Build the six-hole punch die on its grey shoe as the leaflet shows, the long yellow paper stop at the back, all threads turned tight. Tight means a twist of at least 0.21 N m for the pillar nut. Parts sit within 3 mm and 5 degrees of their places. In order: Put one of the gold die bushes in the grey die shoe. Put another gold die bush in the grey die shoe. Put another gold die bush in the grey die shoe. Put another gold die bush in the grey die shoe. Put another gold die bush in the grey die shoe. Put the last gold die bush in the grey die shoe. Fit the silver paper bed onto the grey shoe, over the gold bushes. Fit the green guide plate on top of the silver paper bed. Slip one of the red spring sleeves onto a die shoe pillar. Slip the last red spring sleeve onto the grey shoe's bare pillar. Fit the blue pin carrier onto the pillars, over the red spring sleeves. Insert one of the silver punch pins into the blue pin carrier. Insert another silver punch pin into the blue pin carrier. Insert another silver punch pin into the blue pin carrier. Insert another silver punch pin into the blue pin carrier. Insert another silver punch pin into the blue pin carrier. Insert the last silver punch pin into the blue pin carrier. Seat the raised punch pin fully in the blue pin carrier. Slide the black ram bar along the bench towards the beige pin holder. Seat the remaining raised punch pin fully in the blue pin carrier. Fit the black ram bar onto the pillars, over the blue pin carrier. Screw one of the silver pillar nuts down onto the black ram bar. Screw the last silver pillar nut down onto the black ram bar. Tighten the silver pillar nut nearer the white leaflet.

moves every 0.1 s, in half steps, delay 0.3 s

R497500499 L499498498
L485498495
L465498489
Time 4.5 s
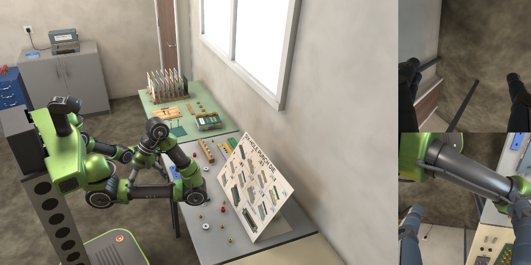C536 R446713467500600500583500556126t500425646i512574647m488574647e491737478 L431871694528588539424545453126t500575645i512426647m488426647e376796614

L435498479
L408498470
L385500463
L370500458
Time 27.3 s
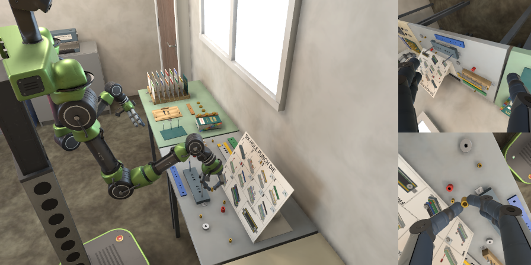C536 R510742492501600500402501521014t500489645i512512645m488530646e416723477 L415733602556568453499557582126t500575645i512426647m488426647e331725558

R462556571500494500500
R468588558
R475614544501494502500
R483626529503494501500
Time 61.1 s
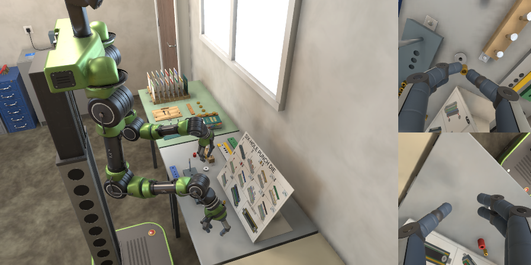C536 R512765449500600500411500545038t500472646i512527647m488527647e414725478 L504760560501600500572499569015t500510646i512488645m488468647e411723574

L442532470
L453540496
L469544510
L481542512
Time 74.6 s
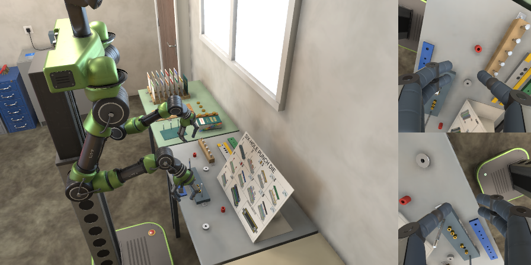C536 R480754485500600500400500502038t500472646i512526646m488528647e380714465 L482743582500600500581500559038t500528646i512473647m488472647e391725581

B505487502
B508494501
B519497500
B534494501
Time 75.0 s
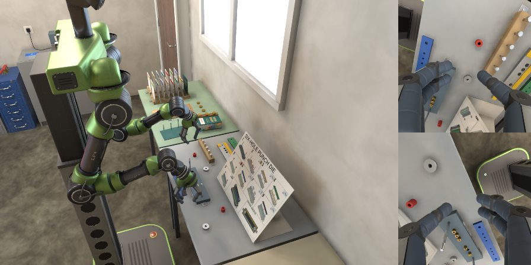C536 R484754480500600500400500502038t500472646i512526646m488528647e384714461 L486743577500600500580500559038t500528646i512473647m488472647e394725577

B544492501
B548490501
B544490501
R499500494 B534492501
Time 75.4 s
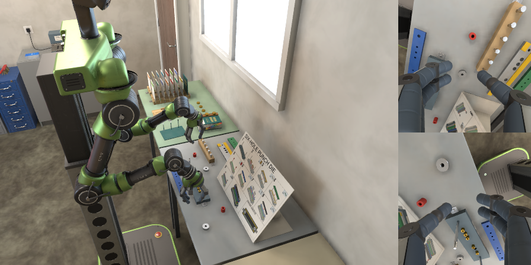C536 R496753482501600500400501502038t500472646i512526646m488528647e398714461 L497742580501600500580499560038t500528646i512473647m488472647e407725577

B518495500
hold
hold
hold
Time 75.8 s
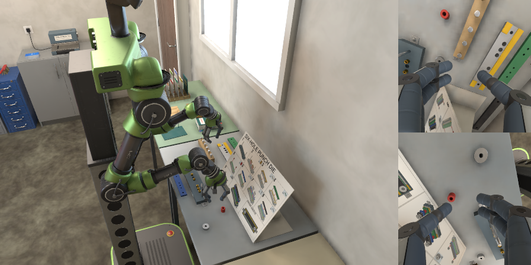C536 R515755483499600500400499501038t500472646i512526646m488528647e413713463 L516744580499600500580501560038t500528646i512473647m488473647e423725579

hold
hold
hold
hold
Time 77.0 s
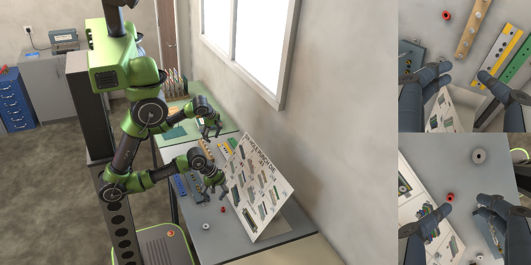C536 R512754483500600500400500501038t500472646i512526646m488528647e413714463 L513743580500600500580500560038t500528646i512473647m488473647e422725578

L564494538497470495500
L583506550497462495500
L594516557497456495500
L599526561496452493500
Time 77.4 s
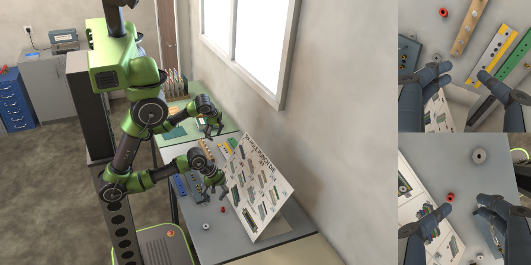C536 R512754483500600500400500501038t500472646i512526646m488528647e413714463 L517741583501600499576500566038t500528646i512473647m488473647e426725578

L599534561496452493500
L596540560496452493500
L596544560496452493500
L594550560496452493500
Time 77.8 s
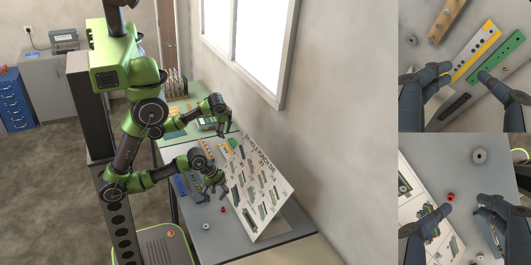C536 R513754483500600500400500501038t500472646i512526646m488528647e413714463 L533744592504600498558500582038t500528646i512473647m488473647e440723578

L591554556495452492500
L588562554493452493500
L581570551493452493500
L570576544494454494500
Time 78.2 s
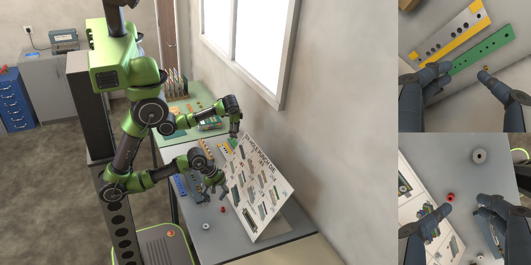C536 R513754483500600500400500501038t500472646i512526646m488528647e413714463 L549752601508600496534501594038t500528646i512473647m488473647e454719581

L555578536494458494500
L538570523495466496500
L520556513495474496500
L507534507496484498500
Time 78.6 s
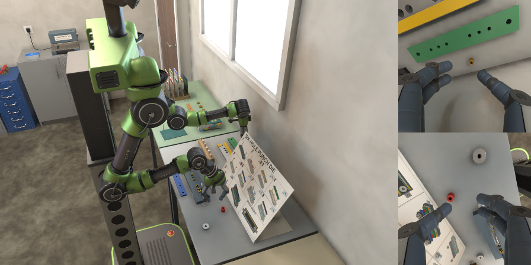C536 R513754483500600500400500501038t500472646i512526646m488528647e412714463 L563765609512599495505505600038t500528646i512473647m488473647e470712584

hold
hold
L499500498
L499500498
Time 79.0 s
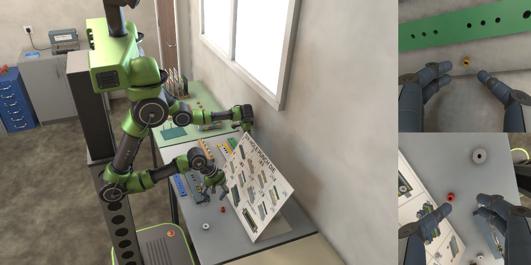C536 R513754483500600500400500501038t500472646i512526646m488528647e412714463 L566773611514599494494507600038t500528646i512473647m488473647e474709586

hold
L497504499t500495500i500505500m500505500
L497514499
L496522500t500495500i500505500m500505500
L496524500t500495500i500505500m500505500
L498520501t500497499i500502499m500502499
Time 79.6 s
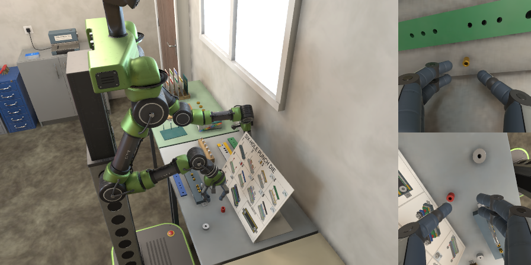C536 R513754483500600500400500501038t500472646i512526646m488528647e412714463 L566773611514599494494507600034t500526646i512475647m488474647e474709586

L498516501t500495498i500503499m500504499
L498512501t500498500i500501500m500501500
L497506499t500496499i500503500m500503500
hold
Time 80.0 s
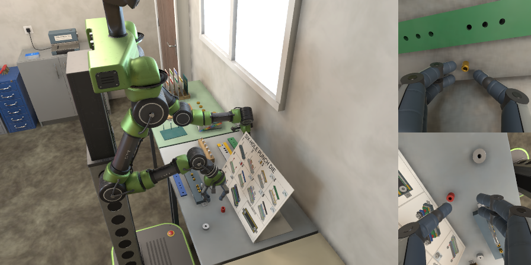C536 R513754483500600500400500501038t500472646i512526646m488528647e412714463 L566777611514599494494507600025t500521646i512480646m488479647e474709586

Lt500500501i500500501m500501500
Lt500503501
hold
Lt500498500i500502500m500497500
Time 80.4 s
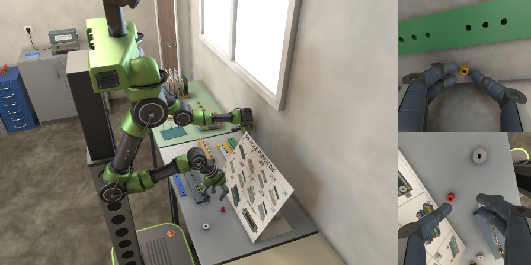C536 R513754483500600500400500501038t500472646i512526646m488528647e412714463 L566778611514599494494507600018t500517644i512483646m488482646e474708586

Lt500498501i500504499
hold
Lt500498501i500504499m500497501
Li500504498m500497500
Lt500497500i500504499
Lt500497500i500504499m500498500
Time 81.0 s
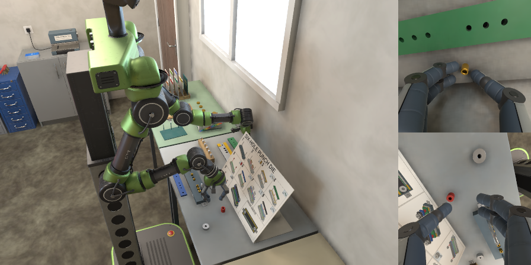C536 R513754483500600500400500501038t500472646i512526646m488528647e412714463 L566778611514599494494507600019t500518646i512484646m488479646e474708586

Lt500497499i500503499m500497500
Lt500496499i500504498m500497500
Lm500497500
Li500504498m500497500
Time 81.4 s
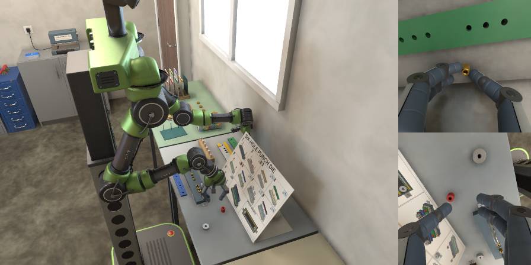C536 R513754483500600500400500501038t500472646i512526646m488528647e412714463 L566778611514599494494507600015t500515646i512489645m488477646e474708586

Lt500497500i500503499m500497500
Lm500497500
Lm500497500
Lt500496499m500497500
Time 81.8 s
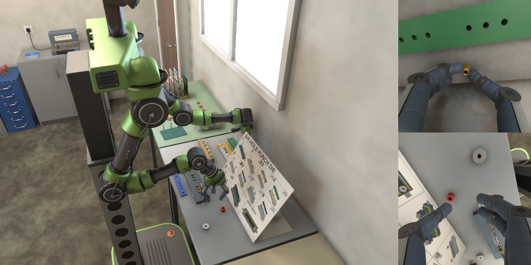C536 R513754483500600500400500501038t500472646i512526646m488528647e412714463 L566778611514599494494507600014t500513646i512490644m488473646e474708586

L497490499t500495498m500497500
L495478496502502499500
L484466486502506499500
L467460469501512502500
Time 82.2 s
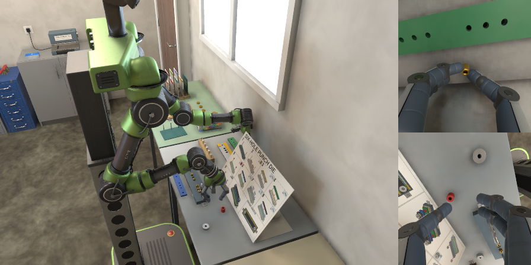C536 R513754483500600500400500501038t500472646i512526646m488528647e412714463 L566778611514599494494507600015t500512646i512490644m488470646e474708586

L445460449501518502500
L422464431501524502500
L408468416501530502500
L399472410501532502500
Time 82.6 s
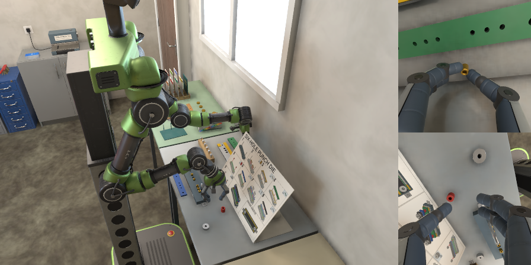C536 R513754483500600500400500501038t500472646i512526646m488528647e412714463 L562773607514599494499507600015t500511646i512489644m488468646e469712584

L396478405499532503500
L394482406498532501500
L396486405498532501500
L393488404498534501500
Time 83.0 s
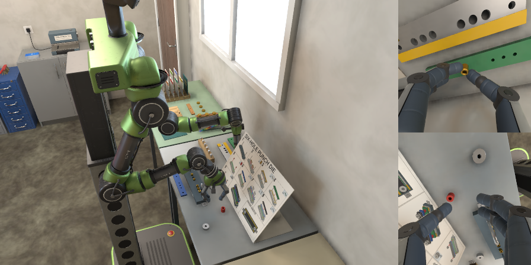C536 R512754483500600500400500501038t500472646i512526646m488528647e412714463 L549768595512599493513506599015t500511646i512489644m488468646e456719580

L393490404498534501500
L393492404498534501500
L395494403498532501500
L395498403498532501500
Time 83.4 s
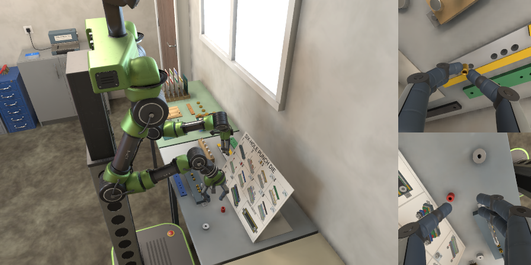C536 R513754483500600500400500501038t500472646i512526646m488528647e413714463 L532766580510599490531506595015t500511646i512489644m488468646e438724577

L393500404498532501500
L393502404498532501500
L396506405498532501500
L397510406497532499500
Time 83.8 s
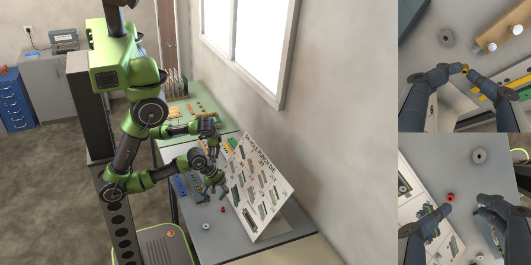C536 R513754483500600500400500501038t500472646i512526646m488528647e413714463 L515765564508599489548506588015t500511646i512489644m488468646e423725578

L406514413497530499500
L419520426497526499500
L440524445497520499500
L466532467
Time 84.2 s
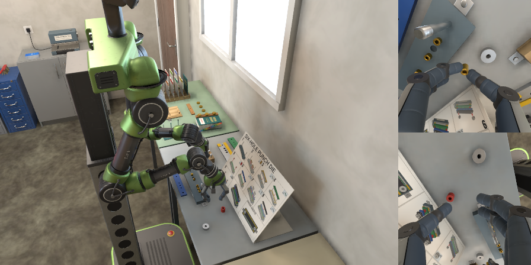C536 R512754483500600500400500501038t500472646i512526646m488528647e413714463 L496767547506599487564506576015t500511646i512489644m488468646e409724586

L481530484498508501500
hold
hold
L500502500498500501500
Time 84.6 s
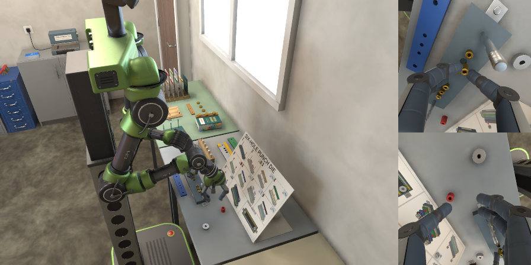C536 R512754483500600500400500501038t500472646i512526646m488528647e413714463 L489771540505599486570506571015t500511646i512489644m488468646e407723590

hold
hold
L502500499508500505500
L502502499514502508500
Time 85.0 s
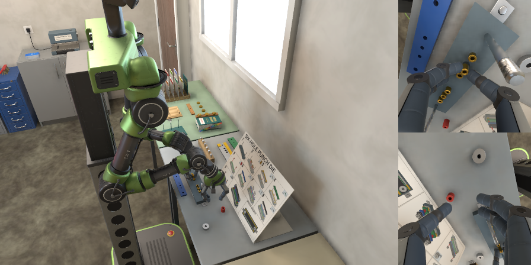C536 R512754483500600500400500501038t500472646i512526646m488528647e413714463 L488772540505599485571507570015t500511646i512489644m488468646e407723590

L502502499514502508500
L498504501
hold
L497504499503500501500
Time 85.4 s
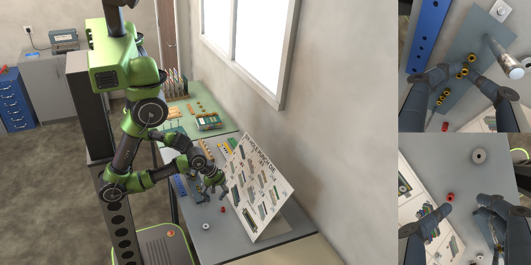C536 R512754483500600500400500501038t500472646i512526646m488528647e413714463 L489773540502599489571506570015t500511646i512489644m488468646e409724589

L499504498
L501504497
L502506499
L500506500
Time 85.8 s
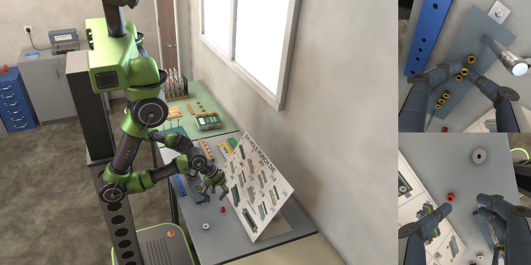C536 R512754483500600500400500501038t500472646i512526646m488528647e413714463 L488773540501600492571505570015t500511646i512489645m488468646e410724588

hold
Lt500500499m500499500
hold
hold
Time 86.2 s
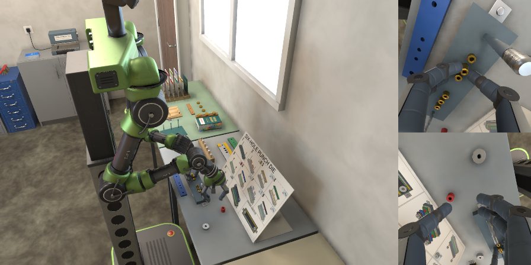C536 R512754483500600500400500501038t500472646i512526646m488528647e413714463 L489774540501600492571505570015t500511646i512489645m488468646e411724588

hold
Lt500499500
L498500501
L498498501
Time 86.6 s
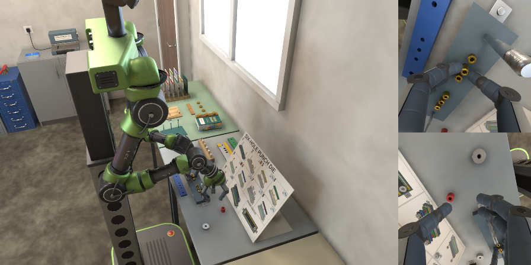C536 R512754483500600500400500501038t500472646i512526646m488528647e413714463 L489774540501600492571505570016t500511645i512489645m488468646e411724588

L498494501
L498492501t500499500
L500492500i500503499
L500494500
hold
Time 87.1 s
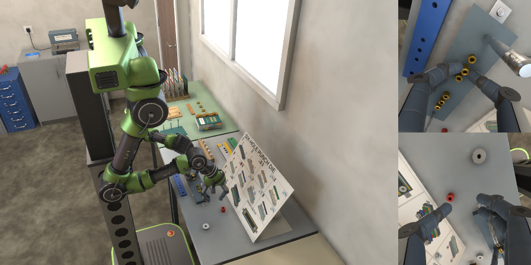C536 R512754483500600500400500501038t500472646i512526646m488528647e413714463 L489774540501600492571505570017t500512646i512489644m488468646e411724588

hold
hold
hold
hold
hold
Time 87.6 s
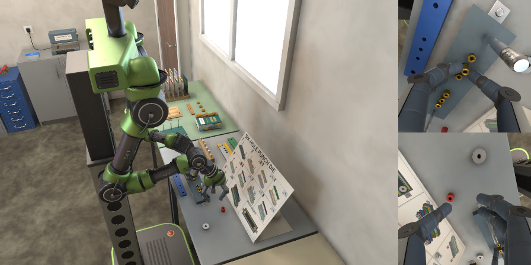C536 R512754483500600500400500501038t500472646i512526646m488528647e413714463 L489773540501600492571505570017t500512646i512489644m488468646e411724588

L501500502
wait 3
L497500499498500497500
L497498499495500496500
L497498499494500494500
L497498499494500494500
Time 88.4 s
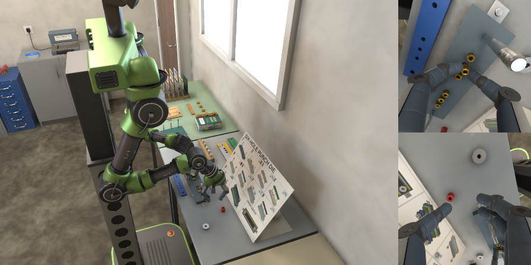C536 R512754483500600500400500501038t500472646i512526646m488528647e413714463 L489773540501600492571505570017t500512646i512489644m488468646e411724588

L496500500494500494500
L496500500494500494500
hold
L498500501498500497500
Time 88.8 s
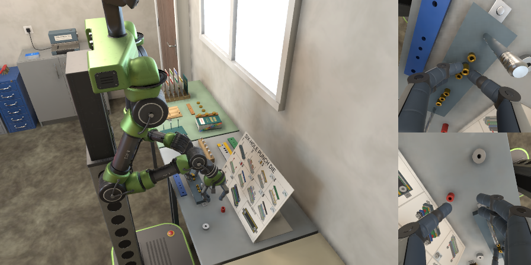C536 R512754483500600500400500501038t500472646i512526646m488528647e413714463 L489773540504599489572505570017t500512646i512489644m488468646e409724589

hold
hold
hold
hold
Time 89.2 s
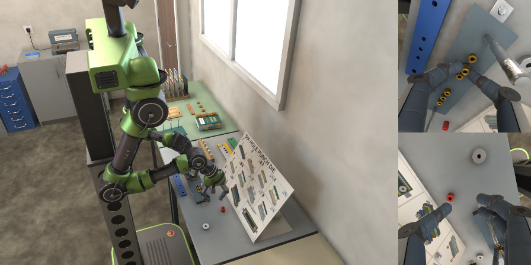C536 R512754483500600500400500501038t500472646i512526646m488528647e413714463 L488773540506599487572505570017t500512646i512489644m488468646e407723591

L498502501
L498502501498500501500
L500504500
hold
L499504498
L499504498
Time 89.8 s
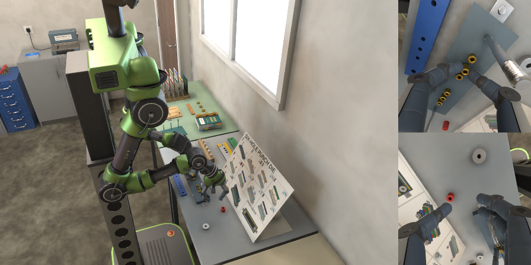C536 R512754483500600500400500501038t500472646i512526646m488528647e413714463 L488773540506599487572505570017t500512646i512489644m488468646e407723591

hold
hold
Li500502499
Lt500499500i500501500
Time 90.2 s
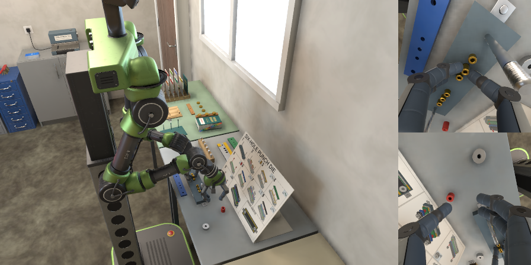C536 R512754483500600500400500501038t500472646i512526646m488528647e413714463 L488774540506599486572505570017t500512646i512489644m488468646e407723591

Lt500501500i500499500m500499500
Lt500503500i500498500m500497500
Lt500504500i500496500m500496500
Lt500506500i500496500m500495500
Lt500517500i500488501m500493500
Lt500519500i500489501m500497500
